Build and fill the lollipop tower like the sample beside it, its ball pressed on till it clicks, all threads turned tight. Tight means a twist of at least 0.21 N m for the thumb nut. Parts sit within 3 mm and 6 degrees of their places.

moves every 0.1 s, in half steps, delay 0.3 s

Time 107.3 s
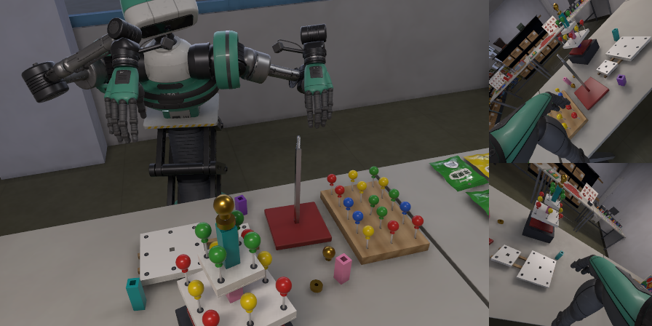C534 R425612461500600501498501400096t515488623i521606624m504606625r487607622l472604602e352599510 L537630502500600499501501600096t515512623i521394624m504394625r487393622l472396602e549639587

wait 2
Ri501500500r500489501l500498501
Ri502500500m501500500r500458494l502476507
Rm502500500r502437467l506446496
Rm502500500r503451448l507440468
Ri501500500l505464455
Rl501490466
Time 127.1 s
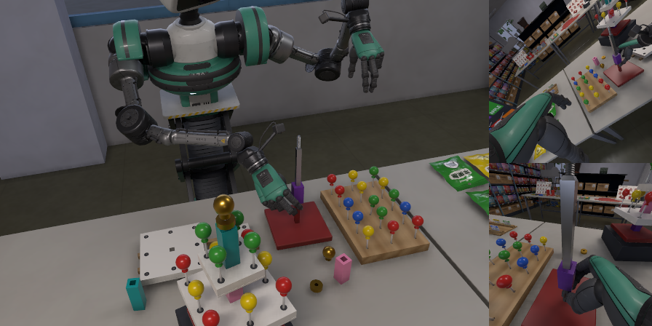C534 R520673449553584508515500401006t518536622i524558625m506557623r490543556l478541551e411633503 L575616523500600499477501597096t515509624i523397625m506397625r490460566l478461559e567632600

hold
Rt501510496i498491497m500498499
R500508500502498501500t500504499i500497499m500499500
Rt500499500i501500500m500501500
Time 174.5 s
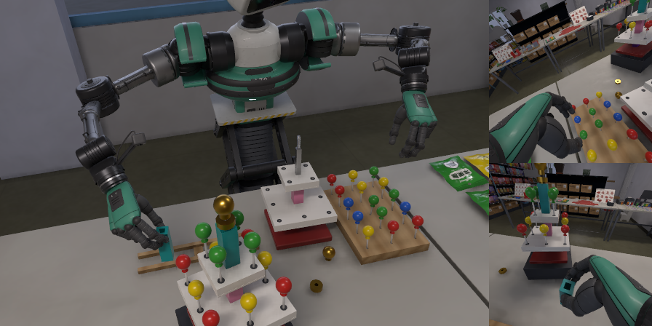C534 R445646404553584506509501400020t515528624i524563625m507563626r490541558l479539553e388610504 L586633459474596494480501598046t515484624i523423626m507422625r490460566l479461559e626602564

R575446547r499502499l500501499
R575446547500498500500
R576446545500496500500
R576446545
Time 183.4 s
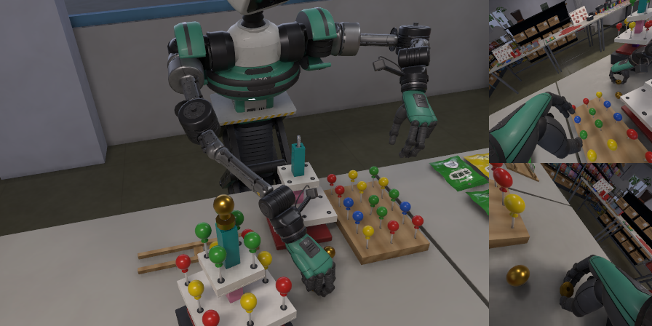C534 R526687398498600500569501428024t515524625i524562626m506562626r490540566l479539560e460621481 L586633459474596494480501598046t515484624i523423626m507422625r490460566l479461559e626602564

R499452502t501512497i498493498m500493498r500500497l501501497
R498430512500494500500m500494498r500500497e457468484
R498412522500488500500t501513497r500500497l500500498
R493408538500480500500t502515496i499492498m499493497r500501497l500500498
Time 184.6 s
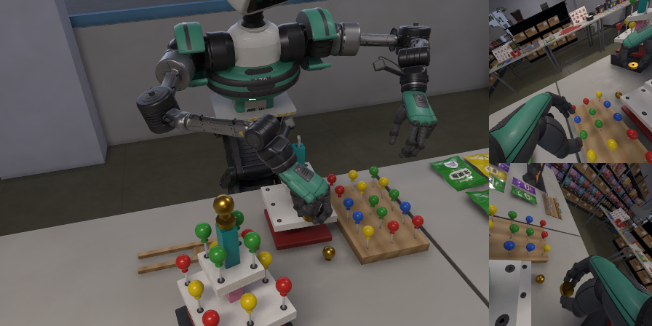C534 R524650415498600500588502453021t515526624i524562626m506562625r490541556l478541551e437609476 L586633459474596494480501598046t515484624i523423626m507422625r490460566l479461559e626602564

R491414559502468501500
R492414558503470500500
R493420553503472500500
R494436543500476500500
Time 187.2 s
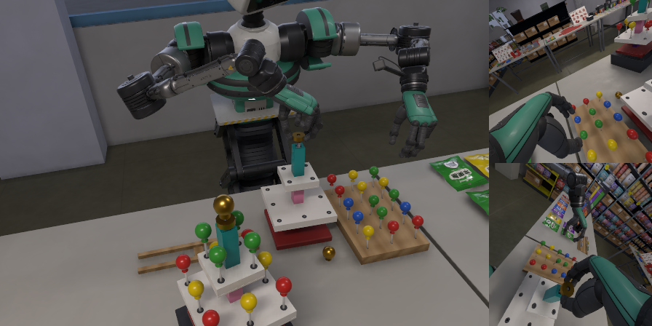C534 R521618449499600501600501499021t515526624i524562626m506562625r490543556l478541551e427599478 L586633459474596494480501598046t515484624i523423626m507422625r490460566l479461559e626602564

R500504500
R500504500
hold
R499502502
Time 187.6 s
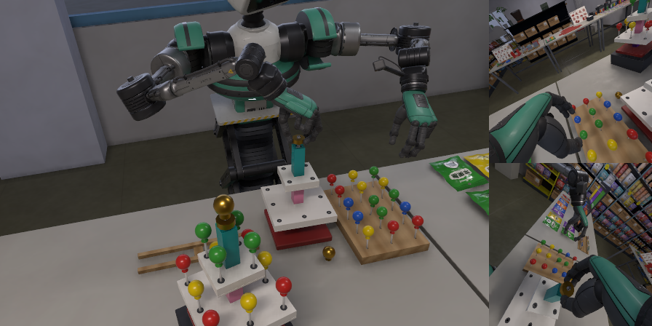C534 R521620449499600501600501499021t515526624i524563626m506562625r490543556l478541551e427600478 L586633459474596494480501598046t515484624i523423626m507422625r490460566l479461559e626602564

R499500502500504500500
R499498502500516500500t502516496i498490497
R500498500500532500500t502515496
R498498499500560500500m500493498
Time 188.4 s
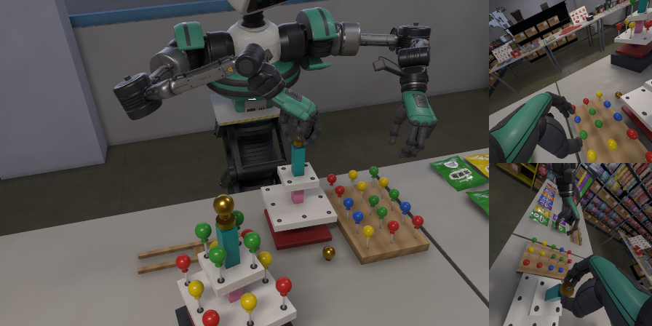C534 R521621449498600502596502473021t515526624i524563626m506562625r490543556l478541551e424599479 L586633459474596494480501598046t515484624i523423626m507422625r490460566l479461559e626602564

R500500500500596500500t503522494m500490496e549466490 L500500500
R500498500500596500500
R500498500500594500500t503522493
R500500500500580500500e565474495
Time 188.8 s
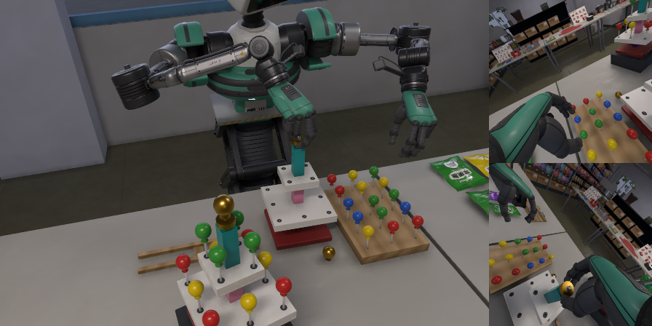C534 R521621448499600501555502417021t515526624i524562626m506562626r490543556l478541551e425593478 L586633459474596494480501598046t515484624i523423626m507422625r490460566l479461559e626602564

R501500498500560500500e552460503
R501498498502532501500
R501498498502510501500t505522493m499491496
hold
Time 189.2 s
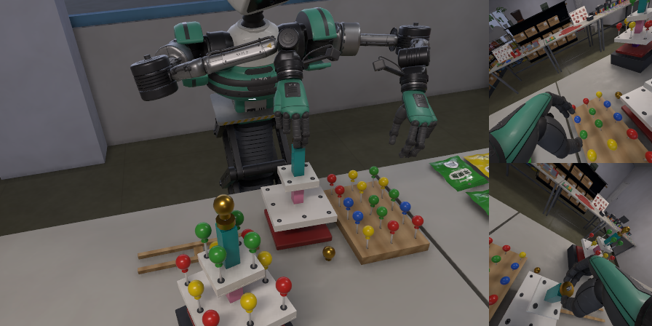C534 R520620448499600500491500400021t514526624i524562625m507562626r490543556l478541551e439587477 L586633459474596494480501598046t515484624i523423626m507422625r490460566l479461559e626602564

hold
Rt502512497i499494498m500496498e499494502
R501500498t499500500i500499500m501500500e495486503
Rt499499500i500501500m500501500e499482504
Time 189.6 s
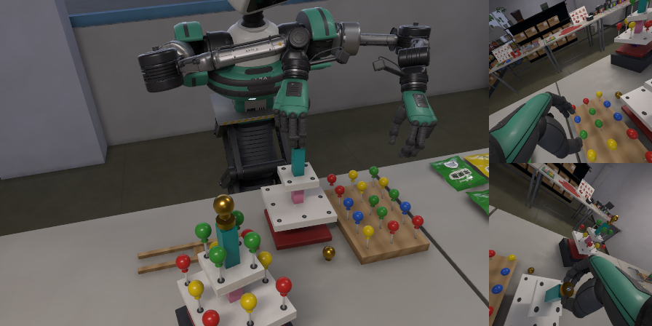C534 R520620448499600500477499403021t514526624i524561625m506561625r490543556l478541551e442583477 L586633459474596494480501598046t515484624i523423626m507422625r490460566l479461559e626602564

R502496501t500499500i500502500m500502500
R502476501t500499500i500503500m500503500e503478505
R502456501t500498500i500503500m500503500e504464511
R500448503t501493500i500510500m500510500r500500503l500499503e503454515
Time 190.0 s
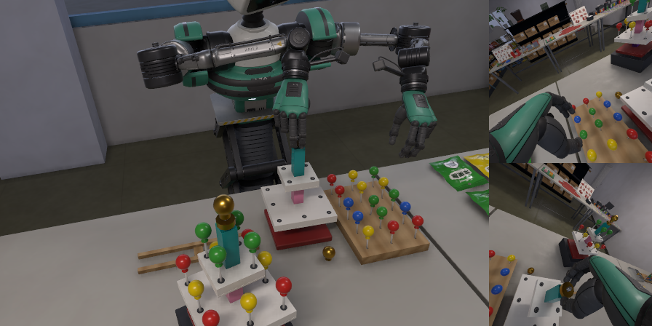C534 R520620448499600500477499403024t513523624i525562625m507562626r490543556l478541551e442581478 L586633459474596494480501598046t515484624i523423626m507422625r490460566l479461559e626602564

R500454503t501492500i500512500m500513500r500499504
R500472500500500500500t501495500i499510500r501497505l501498506
Rt501499500r500498505l501499503
Rr500500504l500500503
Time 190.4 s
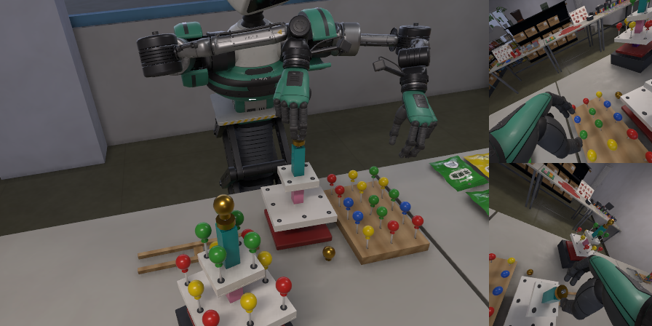C534 R520612448499600500477500403032t513520624i524567625m507568626r490543557l478541551e442574480 L586634459474596494480501598046t515484624i523423626m507422625r490460566l479461559e626602564

Rr500501503l500500502
R499496502r500500502 L500498500
R499484502r500500502l501500502e503516492 L499486502e497494500
R499468502e509528489 L499466502498500499500e496488499
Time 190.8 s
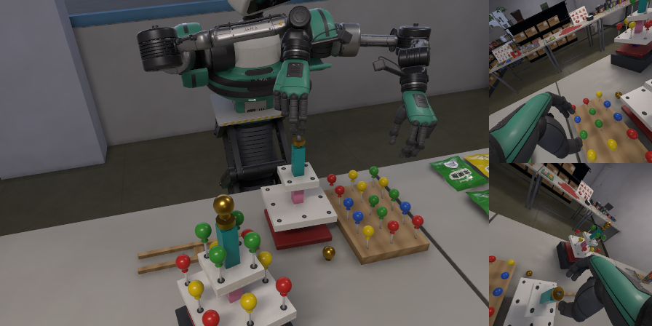C534 R521609448499600500477500403047t515516624i524577625m507578626r490540563l478540557e443572481 L586633459474596494480501598046t515484624i523423626m507422625r490460566l479461559e626603564

R499454502498500499500r500500501e516524492 L499452502e494484498
R498452503e521522496 L499452502e492488494
R500452500e519506502 L500452500e491482495
R500462497e512488507 L500462500e491484495
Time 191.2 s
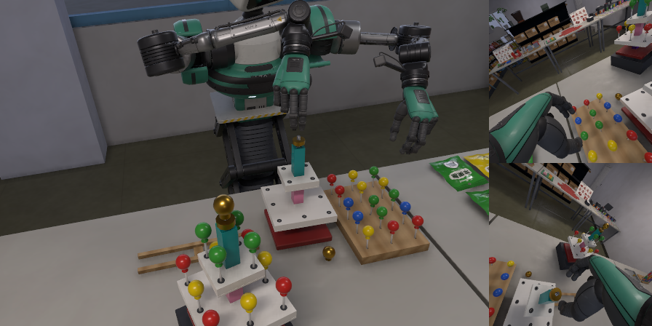C534 R521606448499600500477500403047t515516624i524577625m507578626r490541566l479539559e444575479 L586631459474596494480501598046t515484624i523423626m507422625r490460566l479461559e625601564

R500472497e507478508 L500472500e489490494
R500486497502502501500e501482506 L500486497e490498497
Le492506497
R500502500500500500500
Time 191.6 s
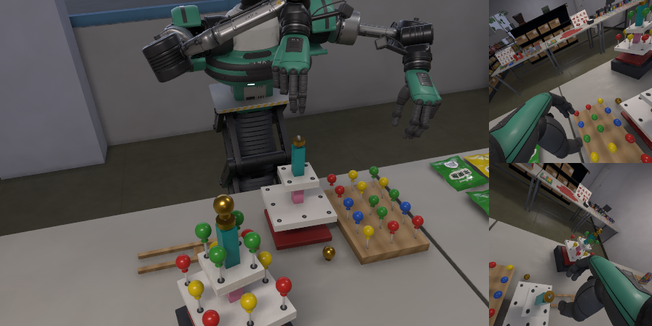C534 R521595448499600500477499403047t515516624i524577625m507578626r490541566l479540559e447576480 L586619459475597493480501598046t515484624i523423626m507422625r490460566l479461559e624598563

L500502500
hold
R500498500t500501500i500499500m499499500
R499510502500496500500t500505500i500498500m499497500 L492498501501500506500t500503500i500497500m500497500
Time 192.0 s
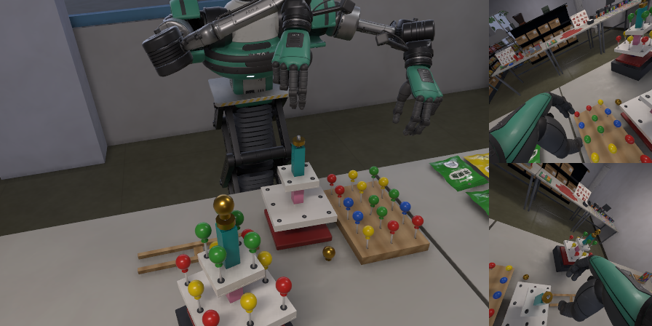C534 R520593448499600500476500403047t515516624i524577625m507578626r490541566l479540559e447574481 L586618459475597494480501598046t515484624i523423626m507422625r490460566l479461559e622598562

R500530503500488500500t501515498i500493499m500493498r500500498l500500498e477500500 L480504499499500514500
R500552503500482500500t500506499i500497499m500497499r500500499l500499500e464498500 L468510495495500522500
R499568504500478500500t500496500i500501500m500502500r500500501e462506500 L457514494494502531500
R499570504502482501500r500500501e472516500 L448516492494502536500
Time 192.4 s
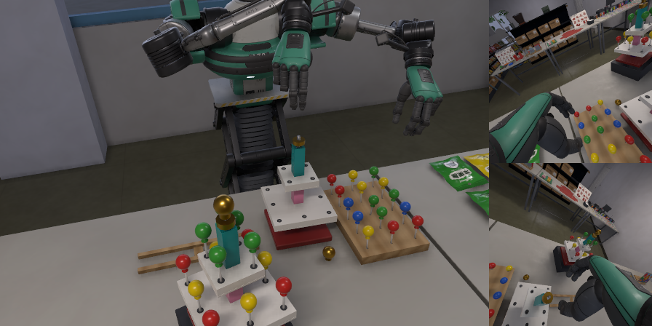C534 R521594448499600500478500402044t515517624i524576625m506577626r490541566l479540559e447574480 L586618459473596494480501598047t515484624i523422626m507422625r490460566l479461559e622598562

R500552503501490498500e484516500 L448514492493502538500
R502534501501496498500 L447518493493500538500
L447520493493500538500
R500500500 L448518492491502537500
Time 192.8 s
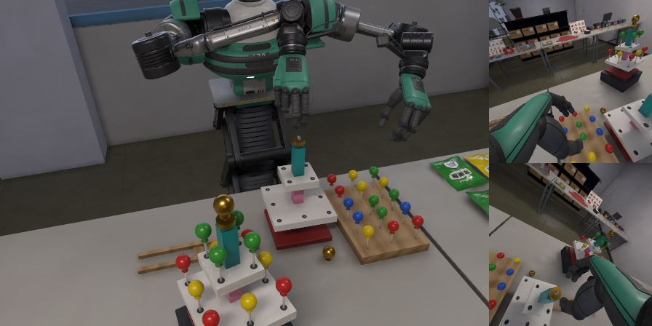C534 R520608449498600500492500400040t515520624i524575625m506575625r490540566l479539559e440576480 L576620457453588491481500598051t515486624i523420626m507419625r490460566l479461559e622601564

L448518492493502538500
L445520492493500538500
L445520492493500538500
L445520492493502538500
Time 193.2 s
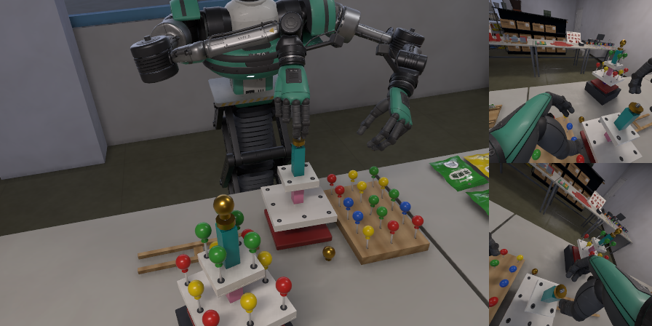C534 R521612449499600501493501400042t515518624i524575625m506576625r490540566l479539559e439577480 L563624455431571487482501598052t515486624i523420626m507419625r490460566l479461559e620607565

L445520492493502538500
L445520492494500536500
L443520491494500536500
L445518492496500527500
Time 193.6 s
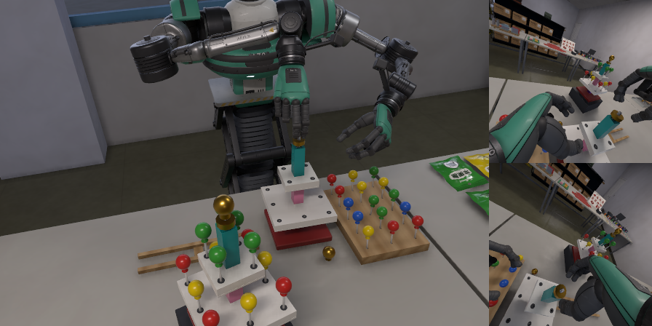C534 R520612449499600501493501400042t515518624i524575625m506576625r490540566l479539559e439577480 L551628453413547485483501598052t515486624i523420626m507419625r490460566l479461559e616616565

L449514493498500516500
L463508496
L484504498
hold
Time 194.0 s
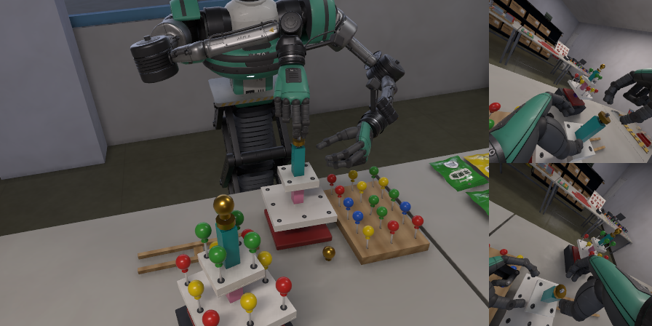C534 R520612449499600501493501400042t515518624i524575625m506576625r490540566l479539559e439577480 L539631451404523483483500599052t515486624i523420626m507419625r490460566l479461559e607629563

hold
hold
Re499480502
R502500501e493454505
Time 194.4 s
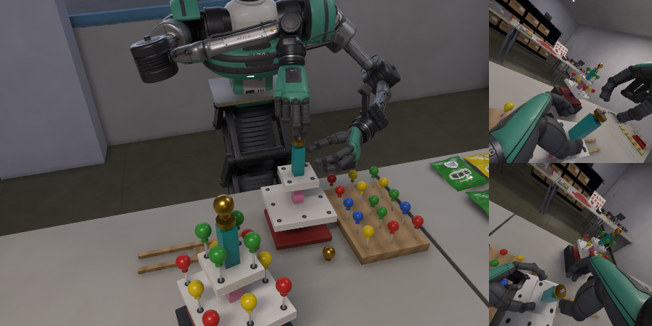C534 R520612449499600501493501400042t515518624i524575625m506576625r490540566l479539559e439577480 L534632450404521483483500599052t515486624i523420626m507419625r490460566l479461559e604631562

Re495436509
Re496428515 Le501500498
R500500503500498500500e501426518
Re505428522
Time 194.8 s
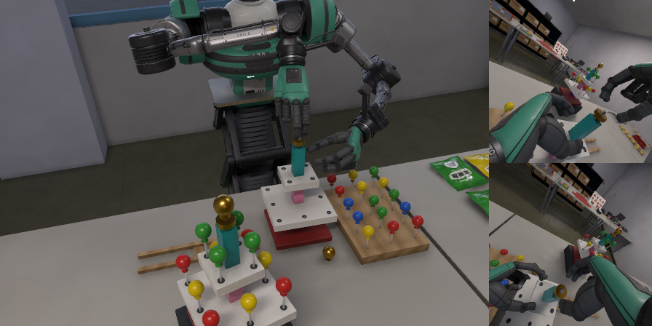C534 R521612449499600501493501400042t515518624i524575625m506576625r490540566l479539559e438573481 L534632450404521483483500599052t515486624i523420626m507419625r490460566l479461559e604631562

Re509432525
R500500503502500501500e516434528
Re519432533
R500500500e516448528
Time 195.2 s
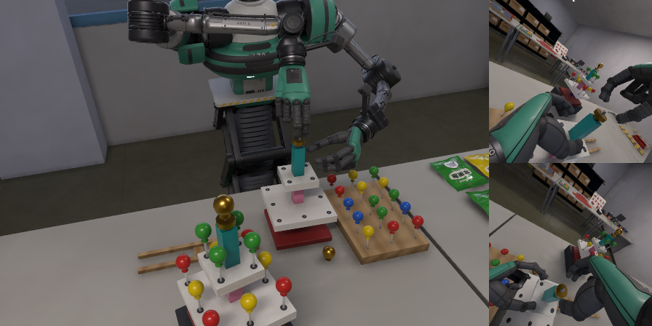C534 R520612449499600501494501400042t515518624i524575625m506576625r490540566l479539559e438557485 L534632450404521483483500599052t515486624i523420626m507419625r490460566l479461559e605631562

hold
hold
hold
R497506498498500499500t500502500 L488504498t500495500i500505500m500504500
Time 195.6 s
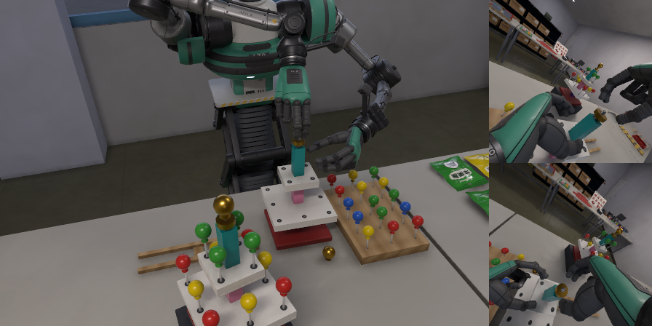C534 R520612449498600501493501400042t515518624i524575625m506576625r490540566l479539559e441544491 L534632451404521483483501599052t515486624i523420626m507419625r490460566l479461559e605631562

R495514496498498499500t500507500i500497500m500497500r500500499l500501499 L477506497t500494500m500505500
R495522496498474499500t500501500i500499500m500498500r500499500l500501500 L471506495i500505500m500505500
R498524499500446500500r500500501 L469508494t500496500i500506500m500505500
R498522499500418500500r500500501e433528495 L473508496t500496500i500506500m500505500
